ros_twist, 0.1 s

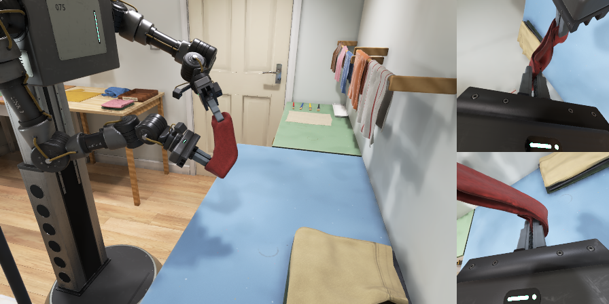R 582 -75 1002, 86 11 -49, -3 -96 -26, 4. L 591 -23 1129, 60 -52 -61, -9 72 -69, 6. Base. Camera 839 -821 1410, -24 87 -42, 96 27 0

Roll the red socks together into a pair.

right_twist: {linear: {x: 0.003, y: -0.007, z: 0.003}, angular: {x: 0.60, y: 0.03, z: -0.37}}
right_gripper: {position: 0.000}
left_twist: {linear: {x: -0.001, y: 0.013, z: -0.026}, angular: {x: -0.15, y: 0.04, z: -0.05}}
left_gripper: {position: 0.004}
cmd_vel: {linear: {x: 0.000, y: 0.000}, angular: {z: 0.00}}
